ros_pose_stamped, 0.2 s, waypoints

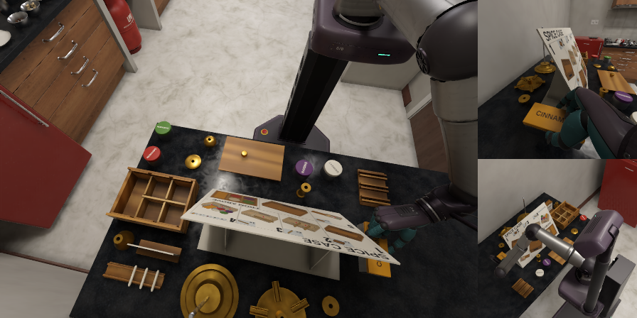R 631 144 102, 59 -9 -80, -3 -100 9, 32, tips 15 14 124, 15 78 125, 6 44 68, -10 40 61, -21 40 55. Base. Camera 743 -203 699, -44 -8 -90, -19 98 0
pose: {position: {x: 0.6312, y: 0.1440, z: 0.1021}, orientation: {x: 0.949, y: -0.001, z: 0.312, w: 0.050}}
gripper: {position: 0.0318}
thumb: {thumb_x: 0.0149, thumb_y: 0.0139, thumb_z: 0.1243}
index: {index_x: 0.0146, index_y: 0.0779, index_z: 0.1252}
middle: {middle_x: 0.0060, middle_y: 0.0436, middle_z: 0.0682}
ring: {ring_x: -0.0097, ring_y: 0.0401, ring_z: 0.0605}
little: {little_x: -0.0212, little_y: 0.0398, little_z: 0.0547}
base: {forward: 0.0000, left: 0.0000, turn_left: 0.000}

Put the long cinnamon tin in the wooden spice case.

pose: {position: {x: 0.5837, y: 0.1517, z: 0.1413}, orientation: {x: 0.949, y: -0.001, z: 0.311, w: 0.050}}
gripper: {position: 0.0174}
thumb: {thumb_x: 0.0162, thumb_y: 0.0278, thumb_z: 0.1225}
index: {index_x: 0.0160, index_y: 0.0641, index_z: 0.1233}
middle: {middle_x: 0.0060, middle_y: 0.0436, middle_z: 0.0653}
ring: {ring_x: -0.0097, ring_y: 0.0411, ring_z: 0.0575}
little: {little_x: -0.0212, little_y: 0.0408, little_z: 0.0527}
base: {forward: 0.0000, left: -0.0001, turn_left: 0.000}
